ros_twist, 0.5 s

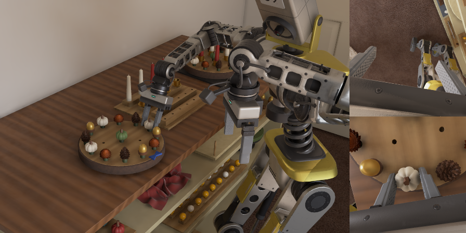R 411 -265 60, 30 30 -91, 71 -71 0, 41. L 295 341 356, 0 0 -100, 0 -100 0, 110. Base. Camera 608 1184 914, -17 -86 -49, -98 18 3

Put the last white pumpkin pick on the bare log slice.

right_twist: {linear: {x: 0.001, y: 0.000, z: -0.001}, angular: {x: 0.00, y: -0.01, z: 0.02}}
right_gripper: {position: 0.052}
left_twist: {linear: {x: 0.000, y: 0.000, z: 0.000}, angular: {x: 0.00, y: 0.00, z: 0.00}}
left_gripper: {position: 0.110}
cmd_vel: {linear: {x: 0.000, y: 0.000}, angular: {z: 0.000}}
